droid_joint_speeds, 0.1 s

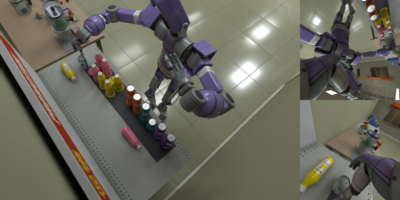R joints 60 67 -44 96 46 -99 107, 464 -462 146, 17 17 -97, 6 -99 -16, 78, tips 15 0 125, 21 93 125, 4 93 125, -13 94 122. L joints 117 66 -67 89 0 97 -19, 287 181 606, -13 -93 35, 59 21 78, 77, tips 15 -1 125, 21 -92 125, 4 -93 126, -12 -93 122. Torso joints 531. Base. Camera 691 473 1214, -32 -28 -90, -76 65 7

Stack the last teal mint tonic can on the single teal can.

[0.06, -0.18, -0.17, 0.12, -0.41, -0.36, 0.31, 0.18, 0.000, 0.000, 0.000, 0.000, 0.000, 0.000, 0.000, 0.000, 0.000, 0.000, 0.000, 0.000, 0.00, 0.00, 0.00, 0.00, 0.00, 0.00, 0.00, 0.20, 0.000, 0.000, 0.000, 0.000, 0.000, 0.000, 0.000, 0.000, 0.000, 0.000, 0.000, 0.000, 0.000, 0.000, 0.000, 0.00]
